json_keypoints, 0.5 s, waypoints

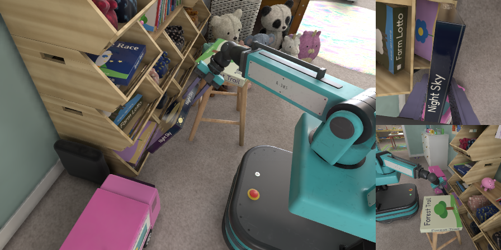R 583 -209 427, 45 40 -80, -86 -6 -51, 34. Camera 349 596 1157, 18 -66 -73, -94 -34 7
{"arm": {"points": [529.2, -256.7, 523.0, 605.8, -206.9, 440.6, 559.5, -210.3, 413.2]}}

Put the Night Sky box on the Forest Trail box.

{"arm": {"points": [524.7, -267.3, 634.8, 603.5, -215.9, 556.2, 561.8, -219.0, 528.4]}}
